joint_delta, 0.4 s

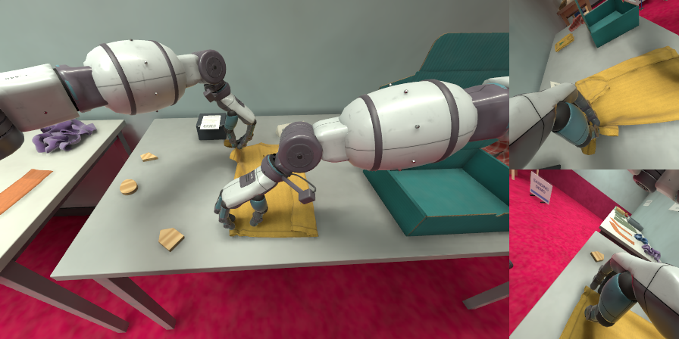R joints 135 45 -114 125 98 -35 -16, 546 -2 40, 0 3 -100, 4 100 3, 37, tips 21 29 154, 30 87 155, 6 87 155. L joints 127 27 -95 79 105 -66 -30, 824 4 94, -4 22 -98, -18 96 22, 0, tips 22 -53 151, 29 -69 154, 6 -66 152. Torso joints 333. Base. Head -5 42. Camera 248 -7 489, 74 -7 -67, -9 -100 0

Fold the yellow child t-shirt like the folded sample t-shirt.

R490499499498490503502500t500500500i500500500m500500500 L499500500499500501499501t503480491i500517493m500505498 T501 B500500500 E499499
